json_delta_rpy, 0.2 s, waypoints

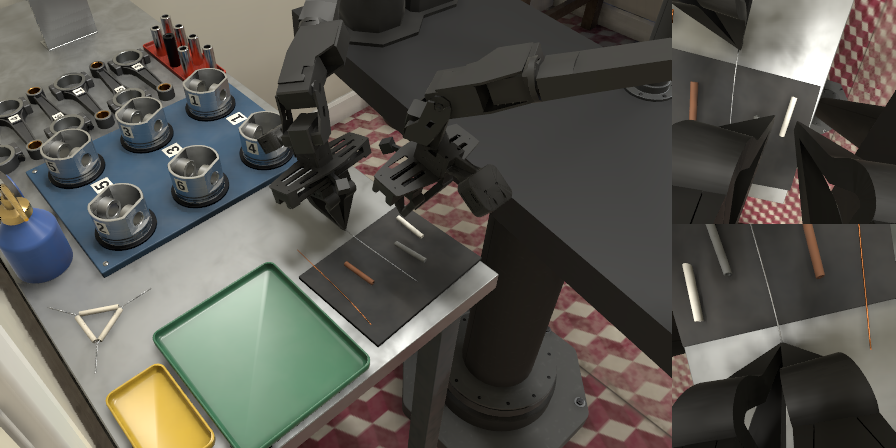R 414 -13 17, -9 27 -96, 97 23 -3, 0. L 336 48 54, 5 -17 -98, -98 -19 -2, 20. Camera 714 523 659, -33 -60 -72, -86 51 -4

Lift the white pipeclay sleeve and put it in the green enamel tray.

{"right": {"position": {"x": 1.0, "y": -21.7, "z": 25.2}, "rotation": {"roll": 1.0, "pitch": -0.3, "yaw": -3.9}}, "left": {"position": {"x": -2.6, "y": -2.1, "z": -16.0}, "rotation": {"roll": -0.2, "pitch": 0.7, "yaw": -1.8}}}
